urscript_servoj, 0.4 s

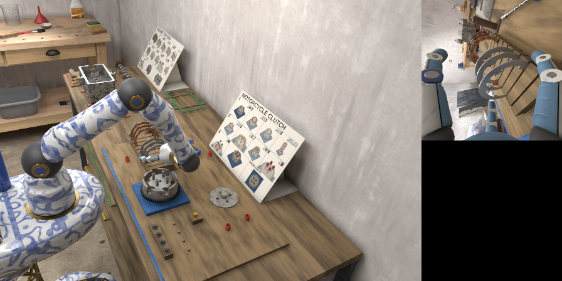R joints 19 49 3 106 65 77 41, 494 101 104, 2 94 -35, -28 -33 -90, 142, tips 0 -88 143, 71 41 146, -71 41 146. Torso joints 534. Base. Camera -36 -923 919, 51 66 -56, 82 -57 7
servoj([0.3391, 0.8527, 0.0476, 1.8431, 1.1400, 1.3366, 0.7222])
rq_move(0)
set_thumb([0.000, -0.088, 0.143])
set_index([0.071, 0.041, 0.146])
set_middle([-0.071, 0.041, 0.146])
set_torso([0.534])
set_base([0.000, 0.000, 0.0000])

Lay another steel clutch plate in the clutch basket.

servoj([0.3389, 0.8526, 0.0471, 1.8426, 1.1394, 1.3371, 0.7237])
rq_move(4)
set_index([0.062, 0.036, 0.149])
set_middle([-0.062, 0.036, 0.149])
